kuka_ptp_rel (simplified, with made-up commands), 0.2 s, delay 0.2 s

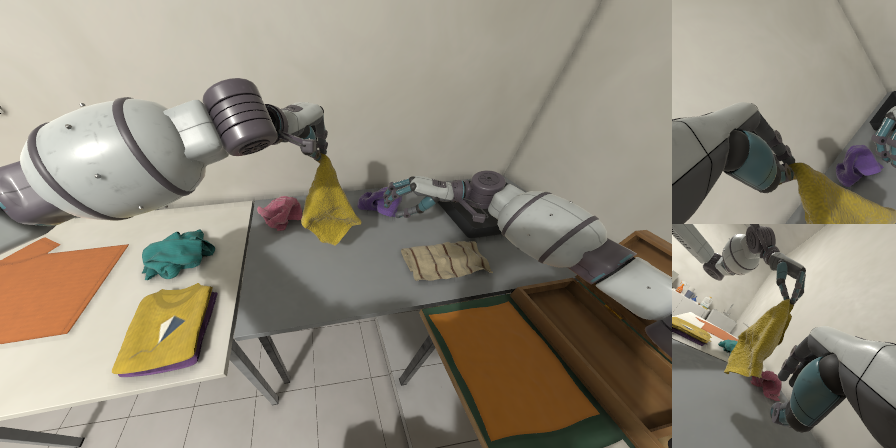R joints 59 60 -35 90 140 -53 -79, 737 -298 974, 26 62 -74, 27 69 67, 36, tips 22 30 153, 30 86 155, 6 87 155. L joints 108 38 -73 118 36 -60 57, 755 -63 1173, 44 -25 -86, -74 44 -50, 0, tips 22 -49 153, 32 -66 156, 7 -55 152. Torso joints 452. Base. Head -10 42. Camera 212 -15 1415, 73 -13 -67, -17 -98 0

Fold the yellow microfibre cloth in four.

R: GRIP(36.0)
